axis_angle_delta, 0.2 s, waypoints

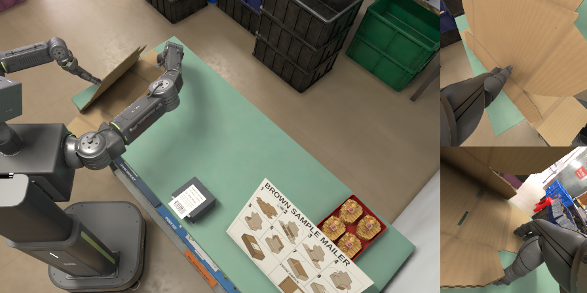R 646 -376 817, -6 -5 -100, 85 53 -8, 81, tips 14 -8 104, 18 89 104, 2 96 104, -10 90 102, -23 87 86. L 459 -61 892, -59 13 -79, -52 69 50, 26, tips 47 -87 63, 22 -122 77, 4 -129 86, -15 -122 82, -34 -103 72. Base. Camera -458 -537 2084, 48 -5 -88, -4 -100 4

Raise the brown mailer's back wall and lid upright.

right position: -0.6 -0.3 -1.7; rotation: -0.38 0.92 0.05 3.9; gripper: 7.3; thumb: 0.0 0.0 0.0; index: 0.0 0.0 0.0; middle: 0.2 -2.7 0.4; ring: 0.0 0.0 0.0; little: 0.0 0.1 -0.1
left position: 0.1 -0.2 -0.1; rotation: 0.46 0.54 -0.70 0.3; gripper: 2.6; index: 0.3 0.0 0.1; middle: 0.0 0.0 0.0; ring: 0.0 0.0 0.0
base: 0.0 0.0 0.0
